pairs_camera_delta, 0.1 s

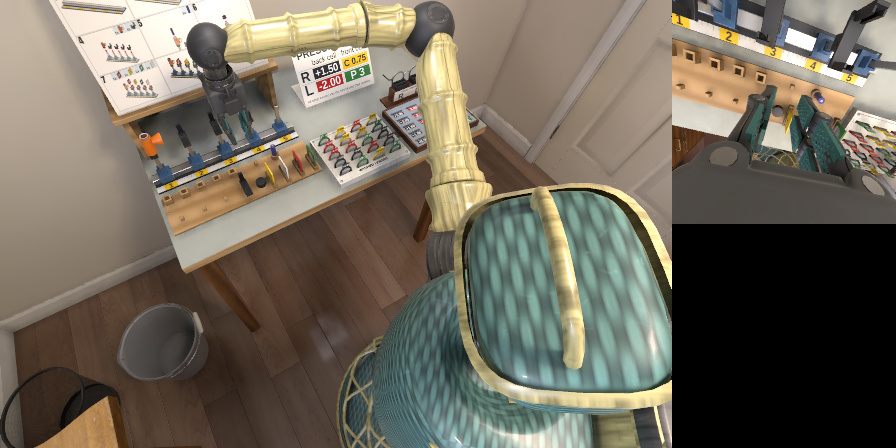R -251 -239 926, 2 51 86, 87 -43 24, 30. Base. Camera 817, -1 -51 -86

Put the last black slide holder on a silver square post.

position x=+1 y=+52 z=+2 rotation rx=-0.5 ry=+0.2 rz=+0.5
